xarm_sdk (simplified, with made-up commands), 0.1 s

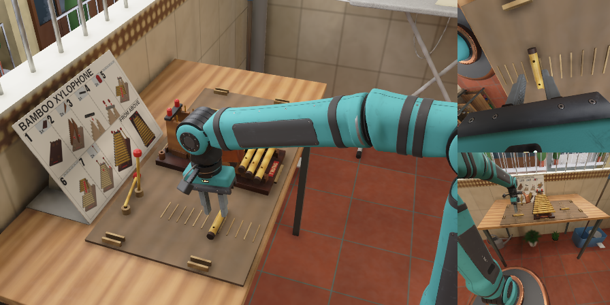R 569 -212 846, -14 2 -99, 97 -20 -14, 32. Camera 432 609 1646, 10 -79 -60, -99 -13 0
arm.set_servo_cartesian([569.5, -212.0, 846.4, -172.0, 0.2, 78.1])
arm.set_gripper_position(248)

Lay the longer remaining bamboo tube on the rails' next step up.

arm.set_servo_cartesian([569.5, -211.7, 841.8, -172.1, 0.1, 78.2])
